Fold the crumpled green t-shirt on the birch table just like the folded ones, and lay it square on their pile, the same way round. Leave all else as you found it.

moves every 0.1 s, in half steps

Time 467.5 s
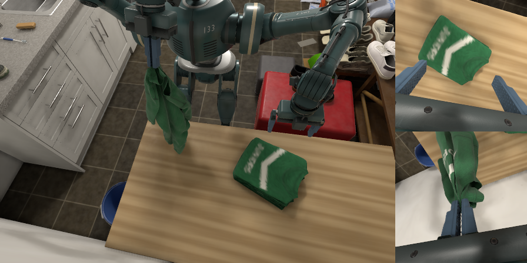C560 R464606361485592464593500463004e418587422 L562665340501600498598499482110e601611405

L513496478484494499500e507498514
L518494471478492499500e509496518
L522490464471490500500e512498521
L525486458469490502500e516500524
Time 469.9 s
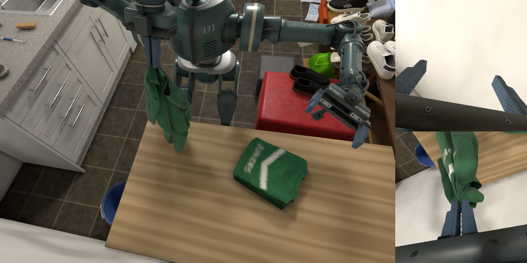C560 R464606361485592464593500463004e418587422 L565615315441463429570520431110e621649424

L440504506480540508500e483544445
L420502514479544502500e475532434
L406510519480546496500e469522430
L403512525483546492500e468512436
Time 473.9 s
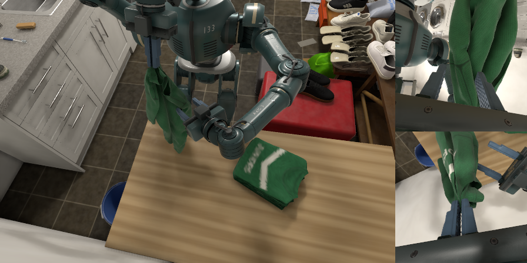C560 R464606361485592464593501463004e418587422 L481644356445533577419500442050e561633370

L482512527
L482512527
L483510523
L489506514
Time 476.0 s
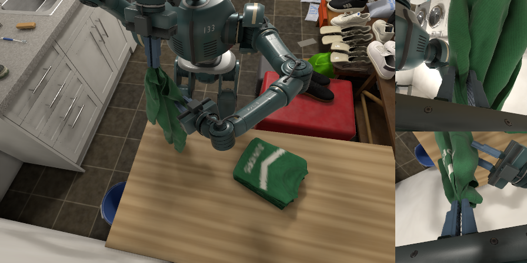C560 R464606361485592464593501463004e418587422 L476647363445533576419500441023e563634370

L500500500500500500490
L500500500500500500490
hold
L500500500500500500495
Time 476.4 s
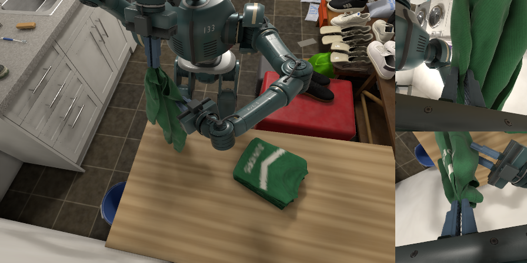C560 R464606361485592464593501463004e418587422 L476647363445533576419500441012e563634370

hold
L498500502500500500504
hold
hold
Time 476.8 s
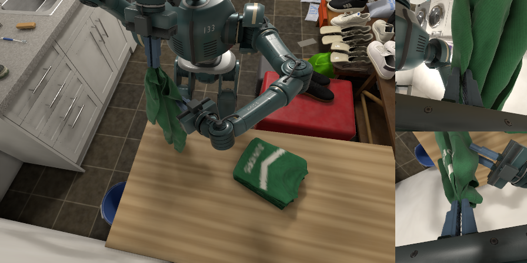C560 R464606361485592464593501463004e418587422 L476647363445533576419500441008e563634370

L500500500500500500495
hold
L500502502
hold
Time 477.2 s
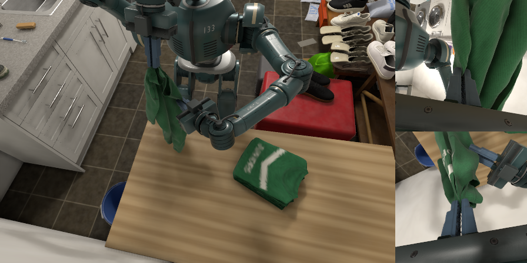C560 R464606361485592464593501463004e418587422 L476647363445533576419500441003e563634370

L500500500
hold
hold
hold
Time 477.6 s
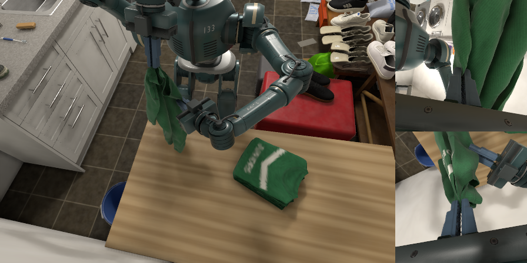C560 R464606361485592464593501463004e418587422 L475647363445533576419500441003e563634370

hold
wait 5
R494500501498496491500 L513486497496492497500
R489500502497492485500 L524470493495486495500
R487500505495492483500 L528462492495482495500
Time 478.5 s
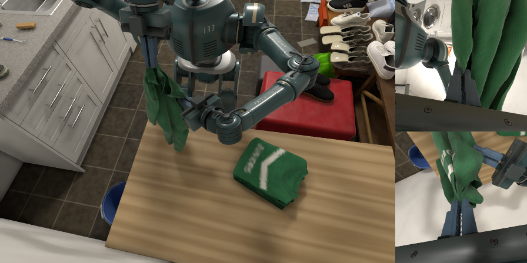C560 R462606361493592462594493466004e414588423 L479643362440536571423500436003e567632372

R489500504495492483500 L528464493495482493500e540468523
R489500502497490483500 L528466492495482493500
R487500503497490483500 L528466492495484495500
R487500503497492483495 L526466491495484495500
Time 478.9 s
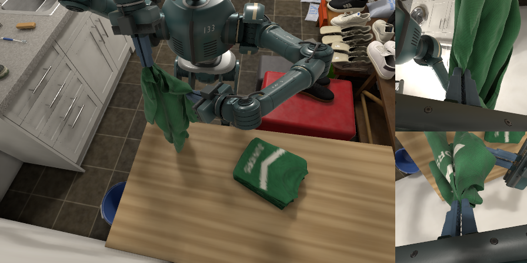C560 R460606362508591460594480473004e404591424 L485636360433542561433501426003e576626377

R487500503497492483500 L528464492495484493500
R487500503497490483500 L528464492493482493500
R487500503497490483500 L528466492493482494500
R487500503497492483500 L528466492495482495500
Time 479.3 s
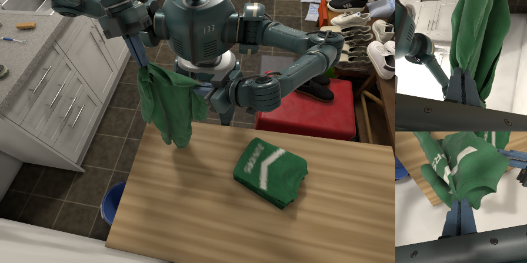C560 R457607363522588459592467480003e395595425 L491628358428548550443500418003e582621382

R489500504497494483500 L529466490495482493500
R491504502501500478500 L520466492495482493500
R493508503504506472500 L509468496498480491500
R494508501506510471500 L505468497498478491500
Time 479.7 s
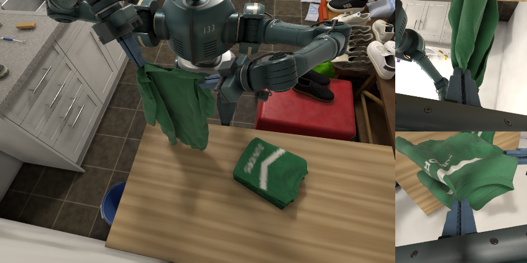C560 R455608363537583459584451478003e387601427 L495620357424554537456501410003e586616386

R496508501508510471500 L507468497498478491500
R496508501506510473500 L507468497498478491500
R494508501506510471500 L507468497496478491500
R493508503506510471500e468526518 L507468497496478491500
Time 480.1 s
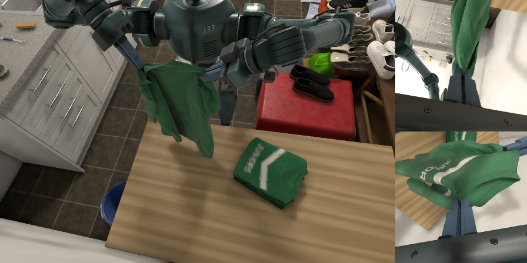C560 R454610363552575459570435470003e380607428 L496613356423560522472501404003e588611391

R494508501508512471500 L507468497498478491500e503470527
R494508501508512471500 L509468498498478491500
R494510501506510473500 L507468497497480493500
R496512501503506484500 L498464498499488496500
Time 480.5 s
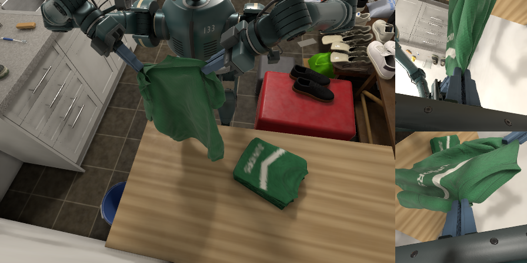C560 R454612364563565457552424462003e374614432 L497607356425565510487500401003e588605396

R498516500 L488460500
R500518498 L483458503
R498520498 L483458505
R498520500 L483458505
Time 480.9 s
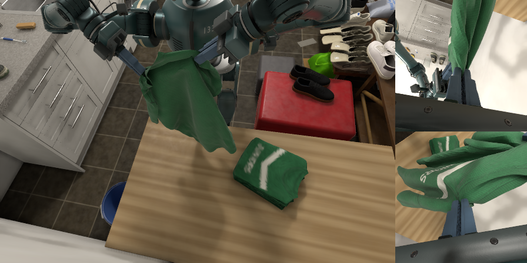C560 R454615363564564457551423462003e372616432 L493598356425566509488500401003e582600396

R500522500 L483458505
R500522500 L483456503
R498520500 L485458503
R498516500502500502500 L491470502
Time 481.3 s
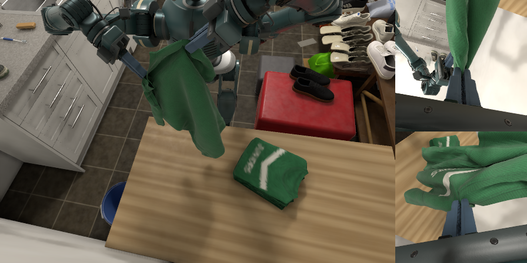C560 R455618363564563457551423462003e371617433 L489591357426566509488500401003e575596396

hold
hold
R496508499
hold
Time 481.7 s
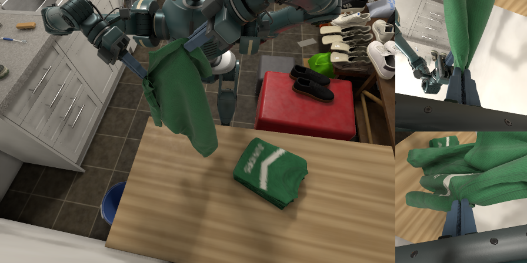C560 R455618363565563457550423462003e371618433 L489590357426566509488500401003e574596396

hold
hold
hold
hold
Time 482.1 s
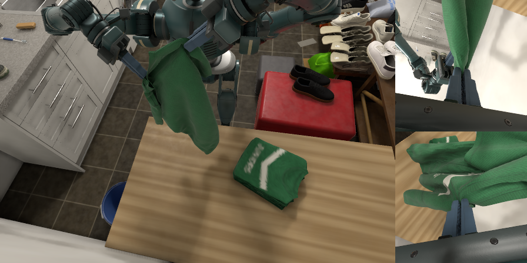C560 R455618363565563457550423462003e371618433 L489590357426566509488500401003e574596396

R507518497513504495500
R517528495523510486500
R522532494526512483500
R521530496526510483500e502504492
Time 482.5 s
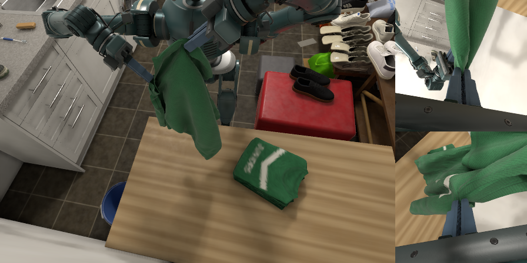C560 R459622362570561462538424448003e371619431 L489590357426566509488500401003e574596396

R523530497528510481500
R524530495528512481500
R524532495528512481500
R524532495526510481500
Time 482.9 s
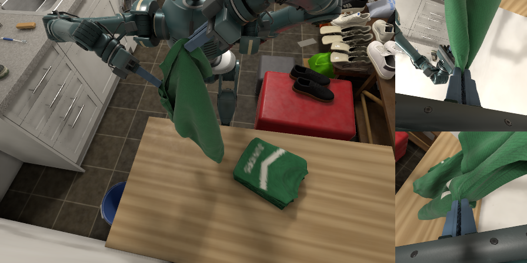C560 R464626361576556466522430433003e372621429 L489590357426566509488500401003e575595396

R524530495526510483500
R521530496526510485512
R515524499516506491500
hold
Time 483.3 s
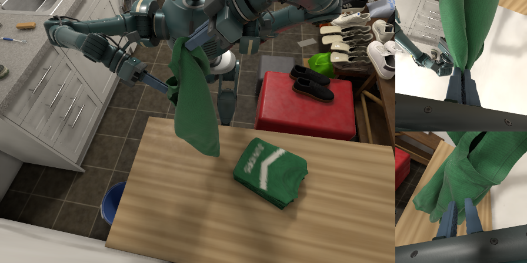C560 R468631360581551470509439421015e372624426 L489589357425565509488500401003e575596396

hold
R500500500502500502515
hold
hold
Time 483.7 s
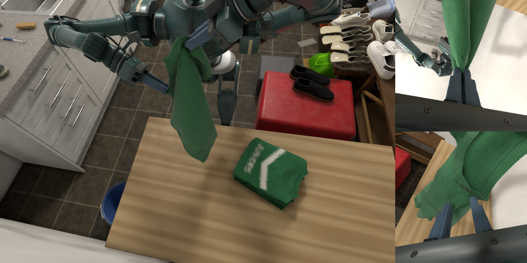C560 R468631360580552470509440421030e372623426 L489589357425565509488500401003e575596396

hold
hold
hold
R479500504498500500507
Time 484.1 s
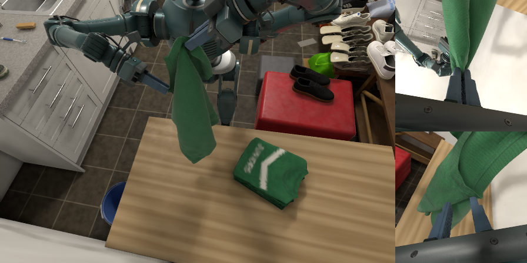C560 R468631361580552470509440421030e372623426 L489589357425565509488500401003e575596396

R458502508498500498513
R449502510
R449502508498500498507e477514534
R451502508
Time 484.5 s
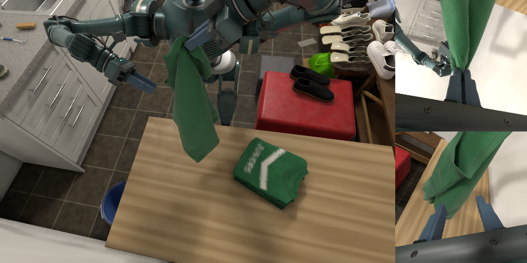C560 R457631362581550469508439421050e367627433 L489589357425565509488500401003e575596396

R453504509
R467516503509498496500
R482526496518498491500
R491532494522498490500
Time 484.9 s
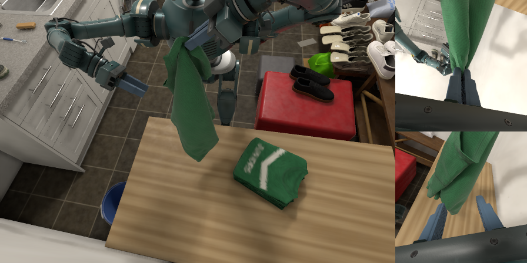C560 R451635363583549474506445416050e364631436 L489589357425565509488500401003e575596396

R491532494522498492500
R491532494522498492500
R491532494522498490500
R491530496522498490500
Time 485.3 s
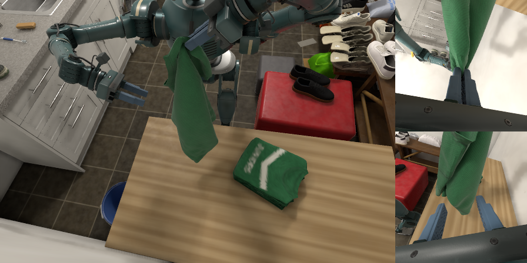C560 R449643362587546484504460408050e364635434 L489589357425565509488500401003e575596396

R491530496522500490500
R489530494522500492500
R489532494520498492500
R491530494520498490500
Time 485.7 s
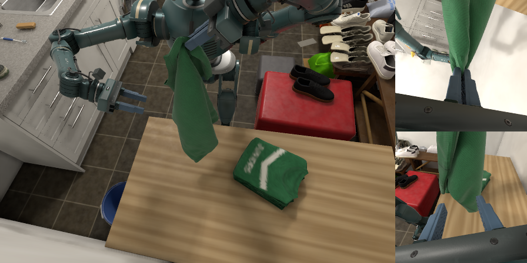C560 R446650361590542492503475403050e365639432 L489589357425565509488500401003e575596396

R491530494522498490500
R491530496522498490500
R489530494522498492500e504508493
R489530494522498492500
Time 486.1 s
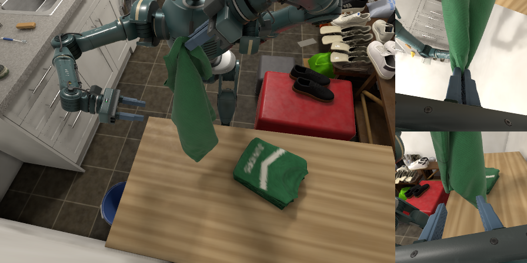C560 R444656359593536500503492400050e366642429 L489589357425565509488500401003e575596396

R491528494520500492500
R495518497511500494500
hold
R500500500500500500500
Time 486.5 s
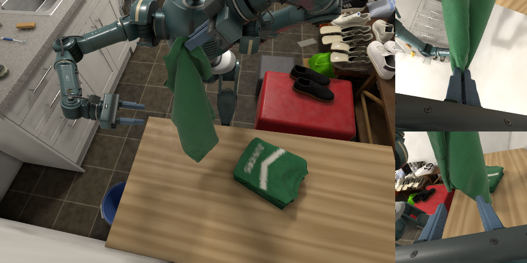C560 R443659359594533503503499400050e366645428 L489589357425565509488500401003e575596396

hold
hold
hold
hold
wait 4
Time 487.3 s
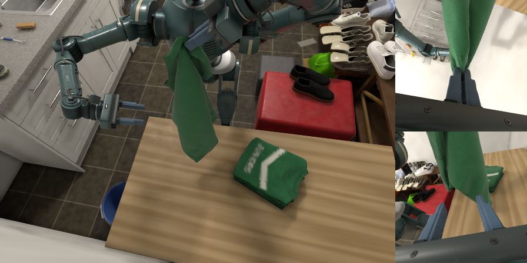C560 R443659359594533503503499400050e366645428 L489589357425565509488500401003e575596396

hold
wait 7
R515492505502504492500
R529486510501508484500
R534484513500510482500
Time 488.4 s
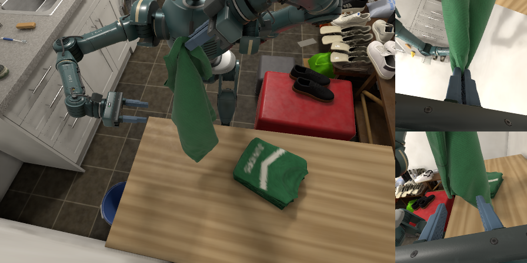C560 R447657360597526499499500400050e365646429 L489589357425565509488500401003e575596396

R534484513500510482500
R532482513500510482500
R530484512502508482500
R519490506500506490500
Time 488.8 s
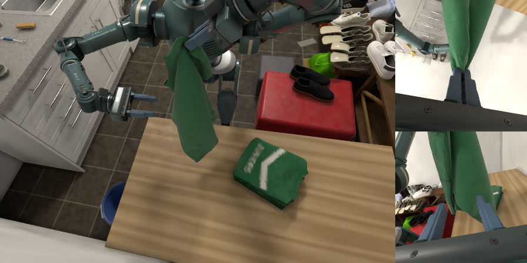C560 R454654363599513492492500400050e364649432 L489589357425565509488500401003e575596396

R506498501
hold
hold
R522494504500488502497
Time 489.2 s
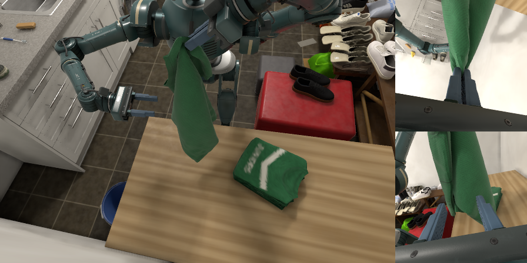C560 R455654363599513493493500400050e363650433 L489589357425565509488500401003e575596396

R542490507499476506495
R549488508500474508500
R549488508500474508497e536478446
R547486510498474508500
